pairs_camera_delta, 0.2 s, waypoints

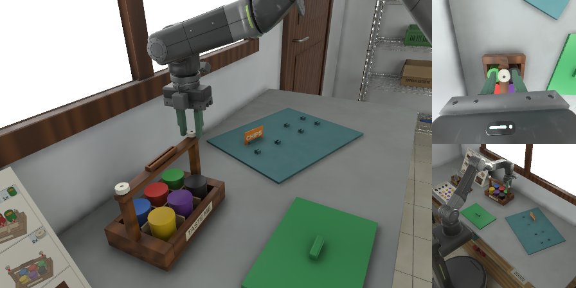R -63 -32 759, 6 88 48, 91 15 -39, 35. Base. Camera 526, -5 -88 -48

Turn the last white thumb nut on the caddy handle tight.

position x=+0 y=+1 z=+0 rotation rx=-1.7 ry=-26.0 rz=-13.9 | base forward=+0 left=+0 turn_left=+0.0
